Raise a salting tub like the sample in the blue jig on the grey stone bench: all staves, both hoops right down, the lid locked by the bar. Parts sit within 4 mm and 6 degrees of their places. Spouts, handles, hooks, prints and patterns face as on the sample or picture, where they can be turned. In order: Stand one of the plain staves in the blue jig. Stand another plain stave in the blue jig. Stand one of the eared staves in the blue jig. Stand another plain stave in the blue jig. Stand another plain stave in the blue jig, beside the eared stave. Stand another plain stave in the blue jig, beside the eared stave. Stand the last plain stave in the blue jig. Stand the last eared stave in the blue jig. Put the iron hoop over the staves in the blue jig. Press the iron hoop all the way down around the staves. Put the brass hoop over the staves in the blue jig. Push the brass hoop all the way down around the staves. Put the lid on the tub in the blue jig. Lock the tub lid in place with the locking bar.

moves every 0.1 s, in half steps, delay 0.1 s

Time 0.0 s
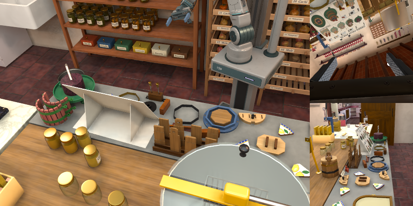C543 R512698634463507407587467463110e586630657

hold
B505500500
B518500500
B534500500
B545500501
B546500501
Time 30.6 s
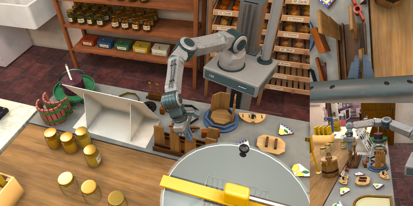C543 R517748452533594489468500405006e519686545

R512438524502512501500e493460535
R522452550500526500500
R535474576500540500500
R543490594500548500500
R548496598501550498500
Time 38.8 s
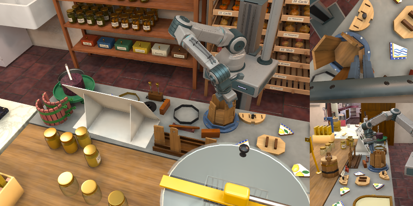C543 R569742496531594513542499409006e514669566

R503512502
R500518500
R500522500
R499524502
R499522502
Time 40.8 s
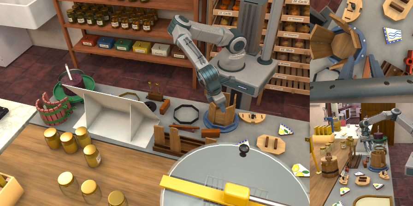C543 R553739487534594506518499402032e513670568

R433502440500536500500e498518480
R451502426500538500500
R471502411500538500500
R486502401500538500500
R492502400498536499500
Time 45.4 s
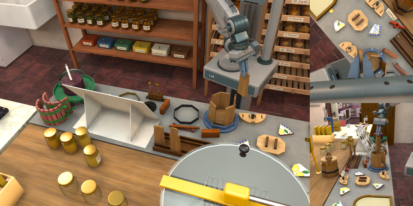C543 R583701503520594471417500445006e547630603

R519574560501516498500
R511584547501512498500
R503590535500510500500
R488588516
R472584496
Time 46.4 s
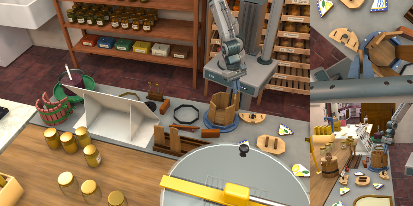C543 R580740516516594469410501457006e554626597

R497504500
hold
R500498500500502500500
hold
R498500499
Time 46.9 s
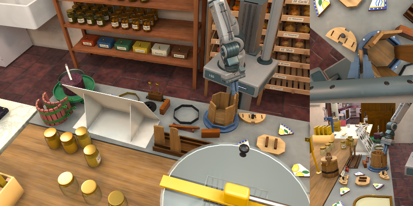C543 R579742516515594469409501458006e555626597

R489498491
R480496487498502499500
R485502490
R492510497
R498516499
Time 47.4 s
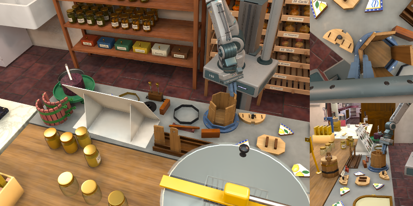C543 R576742514516593468409501459006e552627595

R498520499
R500522500
R500522500
R500514500
hold
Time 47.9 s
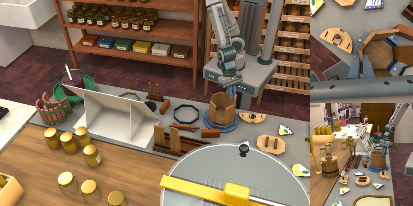C543 R576748514516593468409501459006e553627590

hold
hold
R500500500500500500526
hold
hold
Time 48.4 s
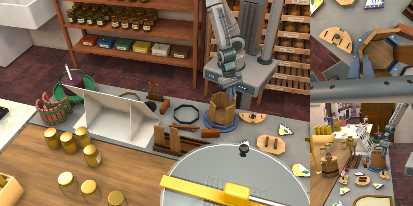C543 R576748514516593468409501459024e552628590

hold
R500496500
R498482499
R497464498500502500500
R494438495500506500500
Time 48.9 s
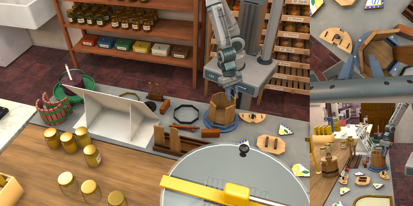C543 R576745514516593468409501459032e553627594

R489418489500510500500
R474420477500520500500
R460436464500532500500
R444464448500546500500
R431488439500556500500
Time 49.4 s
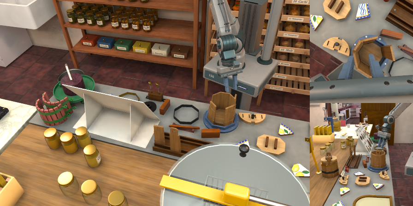C543 R569726508509593465402501478032e559624600

R428500436500558500500e531492435
R427504438497558500500e501506437
R424508438497558500500e489512436
R424508438499560502500e486516430
R422508437500564500500
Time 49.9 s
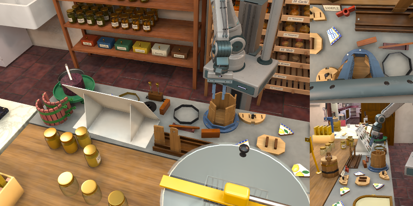C543 R549728491490594466405502532032e561625583

R418510439500566500500
R411512448500564500500
R406512462499564502500
R400512478499566502500
R397512486500566500500
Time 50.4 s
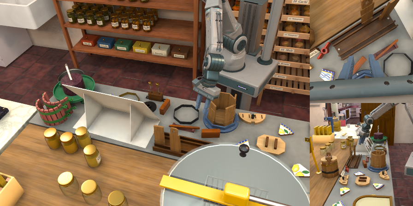C543 R525731477473594479441501581032e554634565

R396512487502564501500
R397512488502564501500e462548448
R400514488500564500500
R400518488500564500500
R409524490502558501500
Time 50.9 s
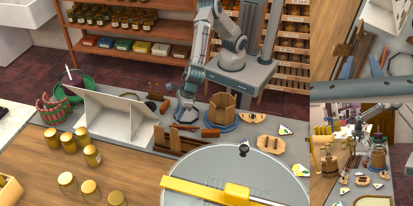C543 R497734474466594500499500600032e544648550

R422530490502548501500
R441528494499532502500
R462520496499516502500
R481508498
R494504498
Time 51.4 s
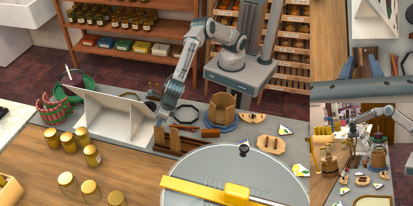C543 R481741472467594512531499595032e539661541

hold
hold
R500502500
R500514500
R500530503
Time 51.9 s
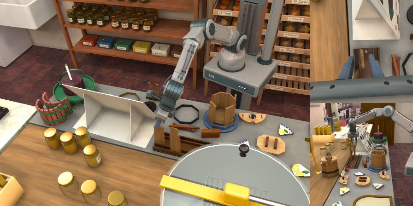C543 R480742472467594512531499595032e538661541

R500540503
R500540503
R500526500
R500510500
R500500500502500501500
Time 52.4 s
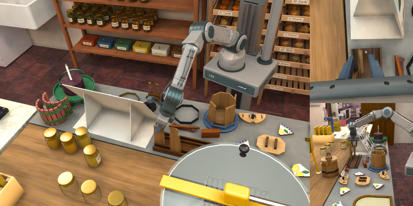C543 R481750472467594512531499595032e538663540

hold
hold
R500500500500500500468
hold
hold
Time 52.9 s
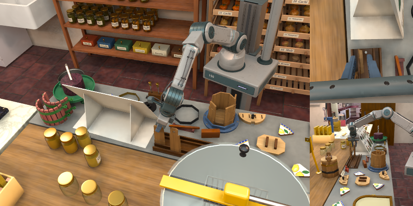C543 R480750472466593512531499595006e538664539

hold
R500498500
R500488500
R502474501
R510452500e503482512
R523438500
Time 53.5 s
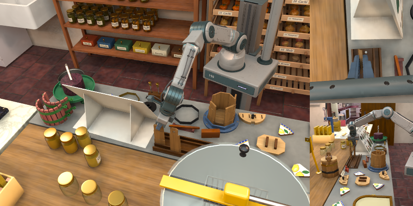C543 R481746472466593512531498595006e538661541

R548440497
R573454491498502499500
R590474489
R596490491
R599498491501502498500
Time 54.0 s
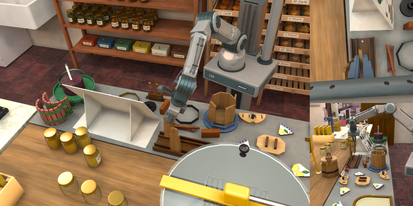C543 R495735471467594512532499595006e546653543

R599502491
R598504495500502500500
R598504505498502499500e535474507
R595504521498502499500e532470517
R590504535
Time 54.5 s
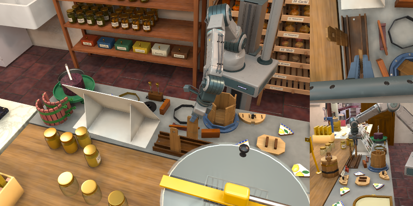C543 R525735470467594512533500594006e559644544

R591504543
R590504545500502500500
R581508548
R573512549500502497500
R553514552
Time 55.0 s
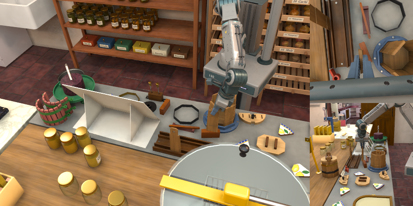C543 R549737482467594512534500594006e570634552

R535516553
R519516540e504488518
R509514525
R503508510
hold
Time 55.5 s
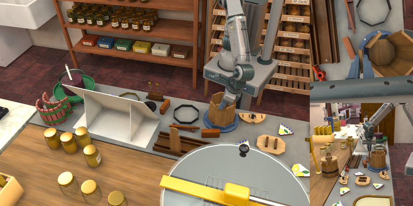C543 R556741492468594512535500594006e572631556

hold
R502504514502502501500
R505508527502502504500
R504510521
R501514508
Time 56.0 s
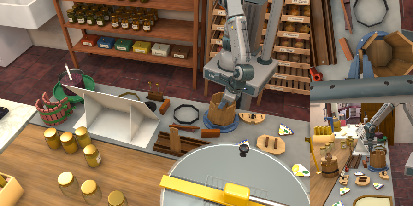C543 R557742496467593513536500593006e573630557

R499520502
R502522501
R502522501
R500522500
hold
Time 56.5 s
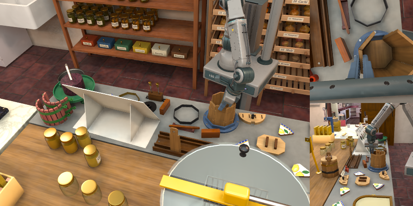C543 R557747496467593513536500593006e572632554

R500504500
hold
hold
R499500502500500500526
hold
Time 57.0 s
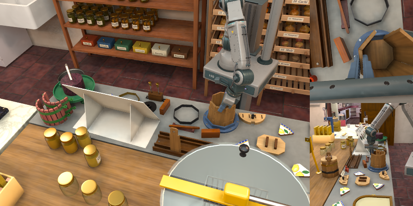C543 R557749496467593513536500593011e572633554

hold
hold
R500498500
R496484499
R485466496
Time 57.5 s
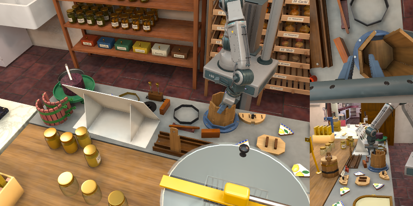C543 R556748497467593513536500593032e572632554

R464454494
R439452490
R416464487
R403478485
R398484484e457516497
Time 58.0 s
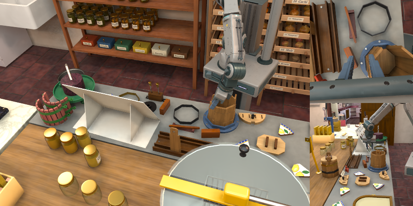C543 R541737494467593513536500593032e568631558

R401484481
R408484471500500500500
R418484459
R429486442
R438486426
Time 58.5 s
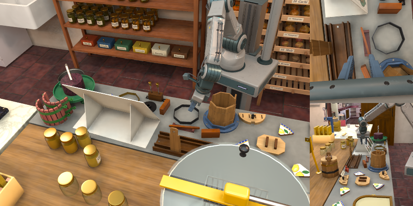C543 R516733486467594513536499593032e557639552

R444486418
R446486417
R448488424e469570443
R453492430500500500500
R464496452
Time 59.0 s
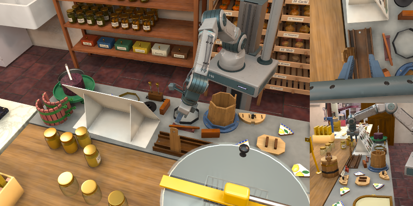C543 R502730464468594514536499593032e548657536

R481498470
R493498487
hold
hold
R499498502
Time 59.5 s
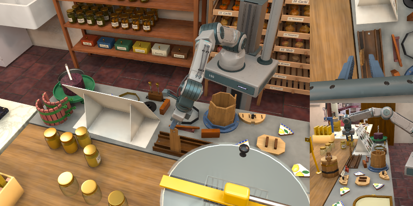C543 R498730458467594514536499593032e548662533

hold
hold
R500510500
R500522500
R498538499
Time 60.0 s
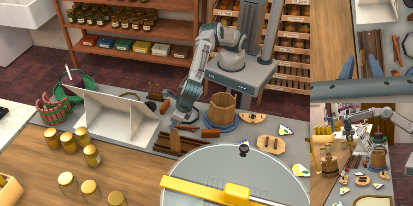C543 R498732459467594514536499593032e548663532

R498544499500498500500
R498540499
R500530500
R500516500
R500504500500500500468
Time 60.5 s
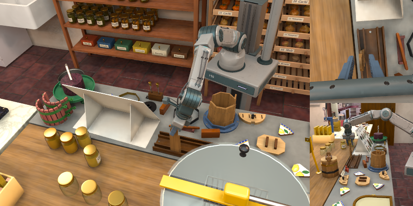C543 R497741458467594514535499594032e547665531

hold
hold
hold
R500498500
R500486500
R502470501
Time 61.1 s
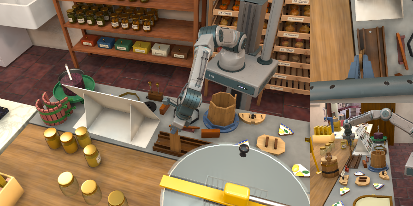C543 R497741458467594514535499594006e547665531

R505450507499494502500
R509440517500486500500
R524454541500470500500e505426562
R539480564500454500500
R548494581500442500500
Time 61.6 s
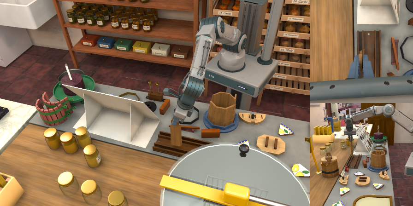C543 R501730464465593508519499598006e549649544

R553502585501436498500
R555508586503434500500
R556508587503436500500
R556508587501436498500
R556508587502436497500e537458592
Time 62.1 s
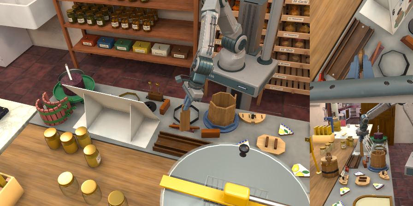C543 R515730487467593486460499591006e559629571

R556508587504436498500e541464588
R556508584503436500500
R553508575501444498500
R548506565502452497500
R546506551502458497500
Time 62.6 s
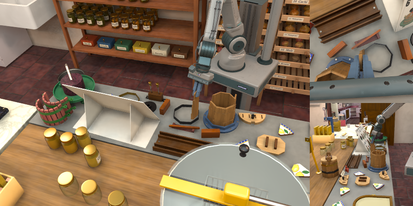C543 R529731508479594472419499559006e569622588

R557506532501466498500
R561508512500478500500
R550506498500488500500
R531502493
R511500496
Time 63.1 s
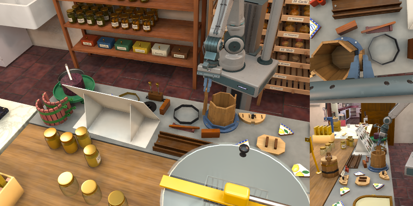C543 R544732515487594468406500535006e584619592

hold
hold
R516498492
R529498489
R523504493499500502500
